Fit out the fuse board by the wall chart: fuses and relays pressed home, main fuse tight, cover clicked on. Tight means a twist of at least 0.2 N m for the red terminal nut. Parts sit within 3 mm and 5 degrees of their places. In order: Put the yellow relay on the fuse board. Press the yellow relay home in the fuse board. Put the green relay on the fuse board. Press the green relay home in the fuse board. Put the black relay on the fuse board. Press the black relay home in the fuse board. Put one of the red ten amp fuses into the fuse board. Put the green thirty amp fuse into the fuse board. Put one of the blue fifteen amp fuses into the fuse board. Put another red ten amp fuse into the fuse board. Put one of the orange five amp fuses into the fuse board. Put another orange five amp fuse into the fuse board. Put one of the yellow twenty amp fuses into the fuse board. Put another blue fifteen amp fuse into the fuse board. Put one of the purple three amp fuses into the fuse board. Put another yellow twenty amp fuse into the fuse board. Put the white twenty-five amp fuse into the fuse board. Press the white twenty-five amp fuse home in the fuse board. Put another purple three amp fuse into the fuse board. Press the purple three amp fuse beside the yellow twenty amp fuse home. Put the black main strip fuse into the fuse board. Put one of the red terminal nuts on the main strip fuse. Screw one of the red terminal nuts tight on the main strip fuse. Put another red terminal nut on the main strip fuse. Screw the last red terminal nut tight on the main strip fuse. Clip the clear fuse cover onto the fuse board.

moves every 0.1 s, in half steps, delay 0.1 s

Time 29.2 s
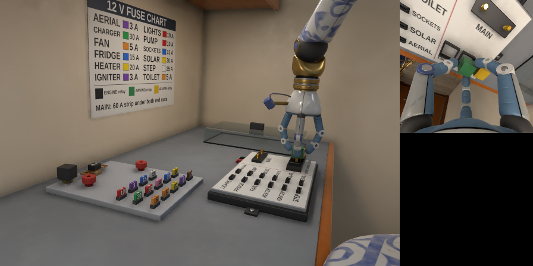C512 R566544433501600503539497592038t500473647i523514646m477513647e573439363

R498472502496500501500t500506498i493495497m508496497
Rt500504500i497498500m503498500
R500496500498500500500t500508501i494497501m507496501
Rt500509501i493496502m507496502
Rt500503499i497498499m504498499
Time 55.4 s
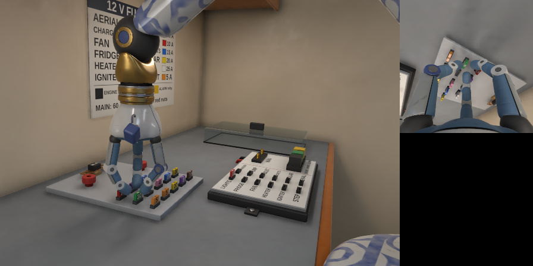C512 R475551374500600500407500537018t500483646i515509646m486509647e541446350

R500512500t500504500i496498500m504497500
Rt500504500i496497500m504497500
Rt500504500i496497500m504497500
Rt500501500i499499500m501499500
Rt500504497i494497496m506496496
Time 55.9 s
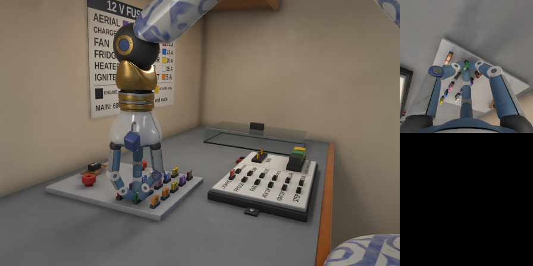C512 R475553374500600500407500537008t500488647i510506647m491506647e540447350

Rt500508495i490494493m510493493
R500496500t500511494i488492492m512492492
R500488500i492493494m509493493
R500482500i493493495
R502480500i491493494m508493494
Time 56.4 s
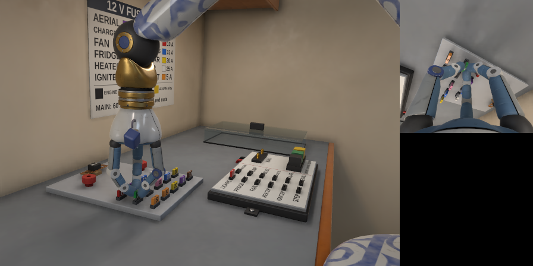C512 R475552374500600500407500537002t500488646i506505644m494505645e541447350

R502484500t500511495m508493495
hold
hold
hold
hold
R509490506t500514492i487490490m511490491
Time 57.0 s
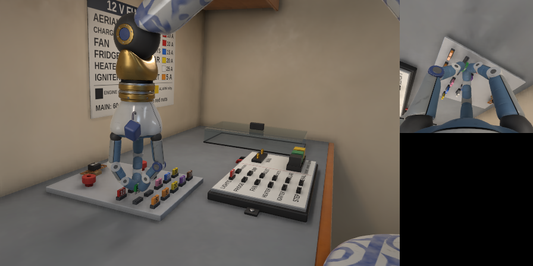C512 R476549374500600500407500537002t500489646i506505644m494505645e542446350

R523478517t500524484i476483478m523483479
R546464534t500532475i467478464m533478465
R565456551500502500500t500532475
R583466563i468479465m535479463
R593480571500502498500
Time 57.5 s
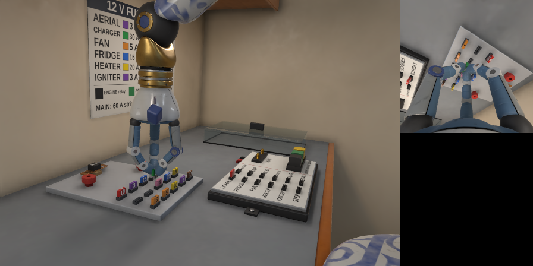C512 R484543381499600500407499538000t500490645i504505643m494504644e550441350

R598490576500504498500t500531477
R598496576
R599500574
R597502572500502498500
R585508563500504498500
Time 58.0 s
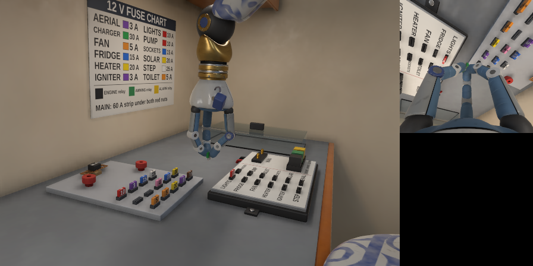C512 R510540401499600500408499540000t500490645i504505643m494505644e562437353

R567518551
R540526533
R519528514500500500500
R505518503
R500506500
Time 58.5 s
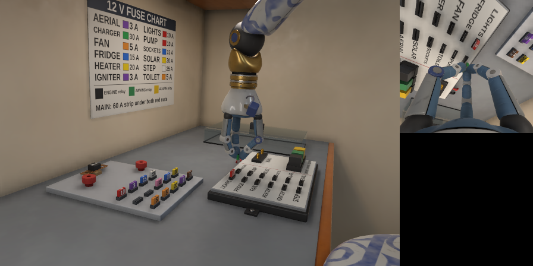C512 R525545413500600500409500541000t500490645i504505643m494505644e566438358

hold
R500500500
R500502500
R500508500
R500516502
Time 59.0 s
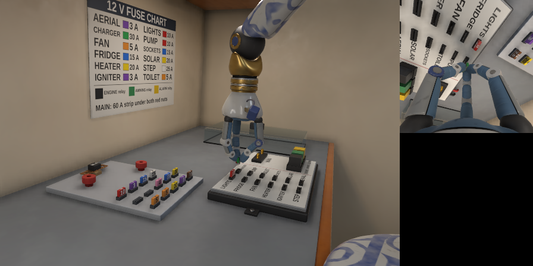C512 R525546413500600500409500541000t500490645i504505643m494505644e566438358

R500518502
R500516500
R500514500
R500516500
R500520500
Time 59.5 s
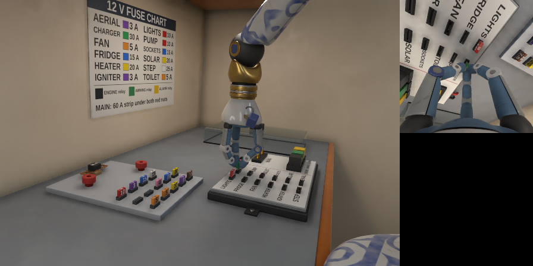C512 R525550413500600500409500541000t500490645i504505643m495505644e565439360

R500522498
hold
R500514500t500530477
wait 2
R500506500t500517490i482488485m520487484
R498500500t500500501i499500500m501500500
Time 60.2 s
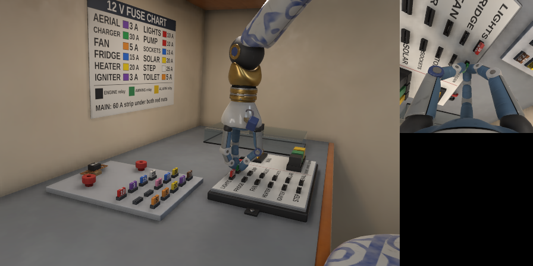C512 R525551413500600501409499541000t500491644i504505643m495505644e565440361

R498498500t500499500i501500500m499500500
Rt500499500i501500500m499501500
R500502500t500499499i501500499m499500499
Rt500499499i501501499m499501499
Rt500498499
Ri501500500
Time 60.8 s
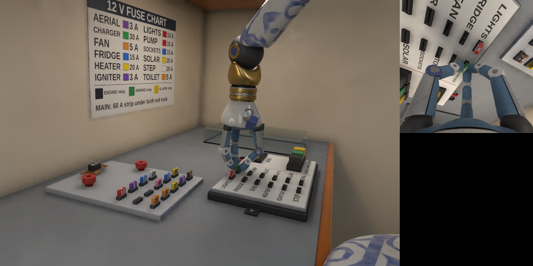C512 R525551413500600500409500541007t500487645i507507643m492507645e565440360

R500490500
R500474500t500499501i504501502m496501501
R492460498
R477452493t500499501i505501502m496501501
R450462485500498500500t500499501i504501501m497501501
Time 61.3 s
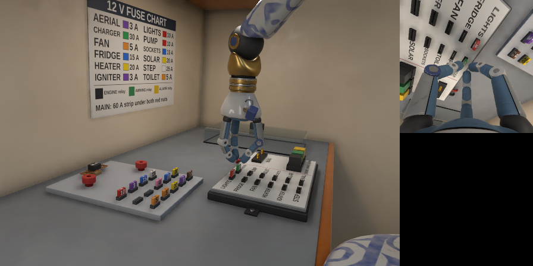C512 R524545413500600500409499541012t500485646i510508645m488508645e566438358

R420482475t500498501i504501501m497501501
R394496467500496500500
R381500462500496500500i502500501
R385504463500496500500
R400512469
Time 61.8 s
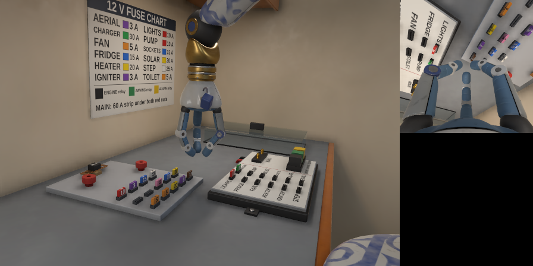C512 R499541404500600500408500539018t500483647i515509646m485509646e557441357

R427522476500498502500
R460530485
R485526495
R498512500
hold
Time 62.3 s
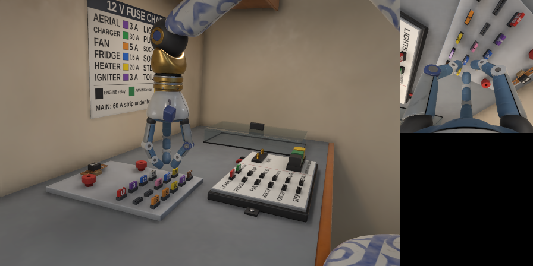C512 R486547400500600500407500537019t500483647i515509647m485509646e546448359

hold
hold
R500508502
R498516502
R498520502
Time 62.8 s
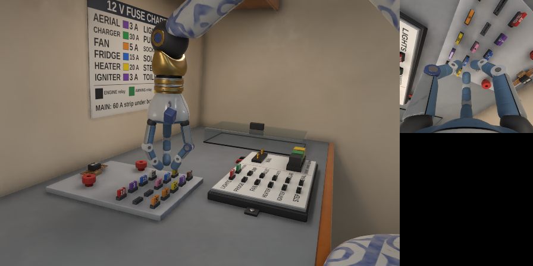C512 R486548400500600500407500537019t500483647i515509647m485509646e546448359

R498522500t500503500i498498500m501499500
R500520500t500505500i496497500m503498500
R500516500t500505500i495497500
R500508500t500505500i495498500m504498500
Rt500505500i495498500m504498500
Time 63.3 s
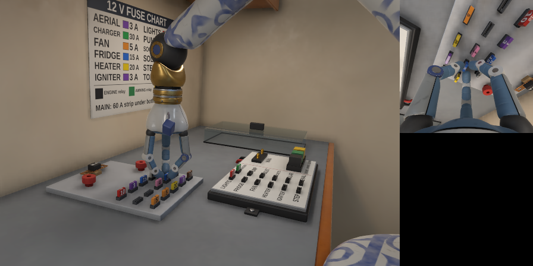C512 R485553400500600500407500537011t500487647i512506647m488507646e545450361

Rt500499500i500500499
Rt500504498i495496497m504497498
Rt500508495i490493493m508494494
Rt500512494i487491492m511492492
R500492500t500512494i490492494m509493494
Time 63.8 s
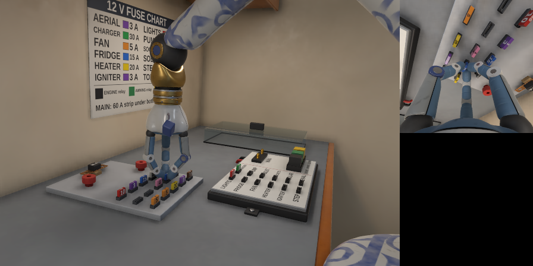C512 R485553400500600500407500537004t500489646i506505645m492506645e544450361

R500484500t500512494i493492495
R500480500m507493495
R500484500t500511494i490492493m509494494
R500490500
hold
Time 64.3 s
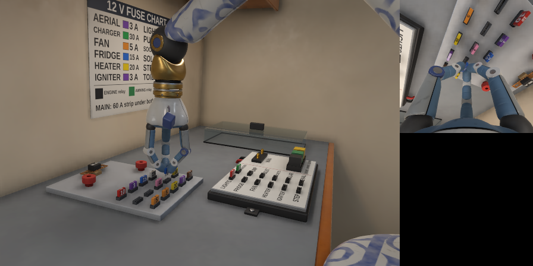C512 R485550400500600500407500537002t500489646i506505645m493505644e545449360

hold
hold
R510492500t500519489i481487485m518488486
R525482499t500529480i470480470m530481472
R547468498t500533475i466478463m533479466
R566460498500502500500m532480466
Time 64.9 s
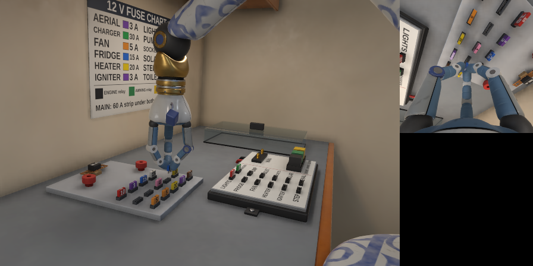C512 R488548400500600500407500537001t500490646i505505644m494505644e548447359

R586464498500504500500
R601474497
R607486496498502498500m532479466
R605496498498504498500
R590510499
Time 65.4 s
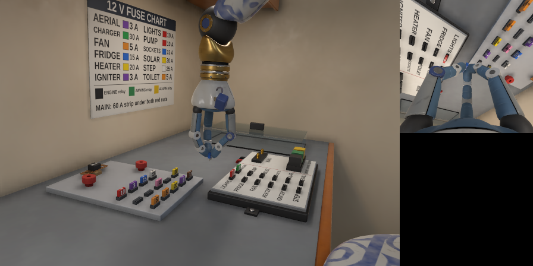C512 R511540400499600500408499539000t500491645i504505644m495505643e563436351

R570522499
R541528499500502498500
R516526499
R504516499
hold
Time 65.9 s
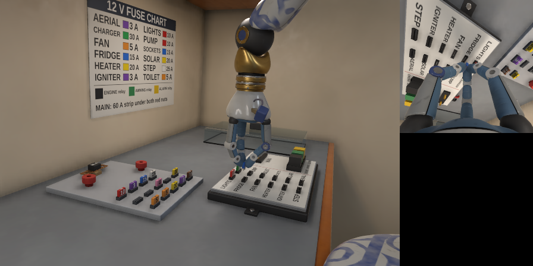C512 R527545399500600500409499541000t500491645i504505644m495505643e569433349

hold
hold
R500508502
R502516502
R502518502
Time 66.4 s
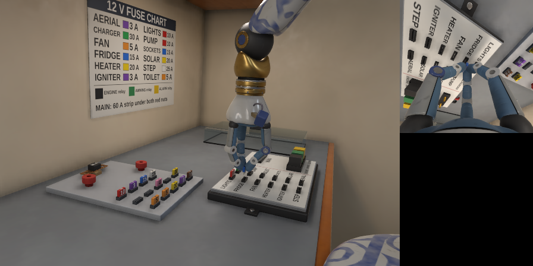C512 R527547399500600500409500541000t500491645i504505644m495505643e568434350

R502516500
R500516498
R500516500
R500520500
R500522500
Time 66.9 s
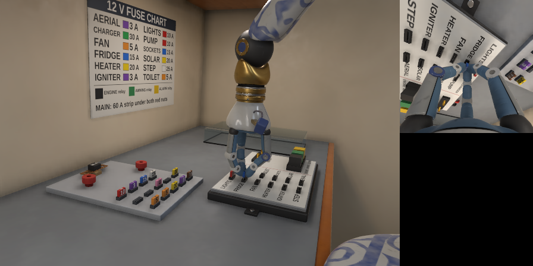C512 R527550400500600501409500541000t500491645i504505644m495505643e567435352

R500520500
hold
hold
R500506502t500517490i480487485m518488486
R498500502t500501500i499500500m501500500
R498500502t500499500i501500500m499500500
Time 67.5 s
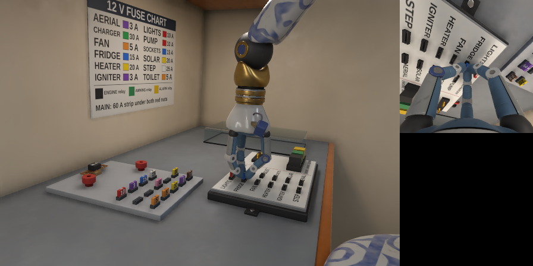C512 R527551399500600501409500541000t500490645i505505644m495505643e567435352

Rt500499500i501501500m499501500
Rt500499499i501501499m499501499
R500500500t500499499i501501499m499501499
Rt500498499i502501500
R500498500i501501500
R500484500
R498468500i504501501m497501502
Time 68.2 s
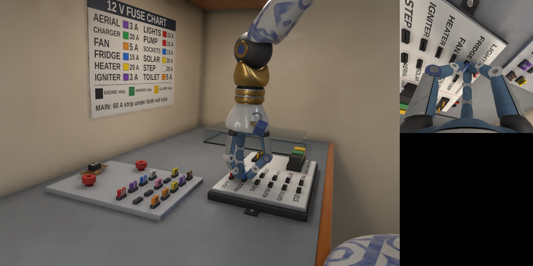C512 R527551400500600500409500541008t500486645i508508645m492507643e567435352

R489456496t500498501i505501501m495501502
R471454490500498500500i506501501m495501502
R441468479t500498501i504500501m496501502
R414486470498498500500
R395498463498498500500m498500501
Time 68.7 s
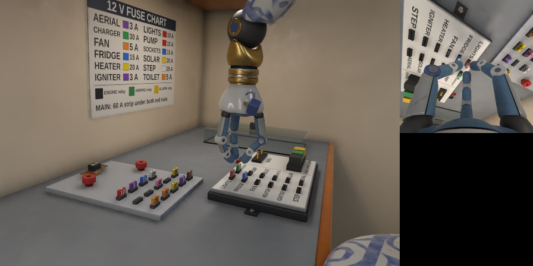C512 R520541397500600501409499541016t500484646i514509646m487508645e567433348

R388500462500498500500
R384500459e448526513
R384500459500498502500
R384500459500496502500
R386502457
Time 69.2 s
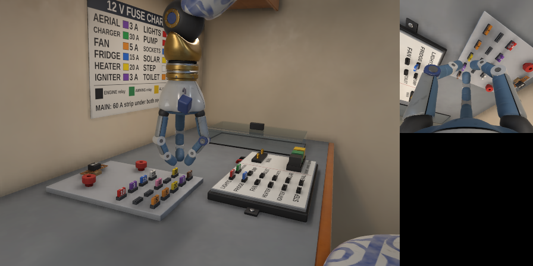C512 R491541386501600500408501539018t500483646i514508646m485508646e553440351

R402510463502498502500
R422518471
R452526484
R479528493
R494518499
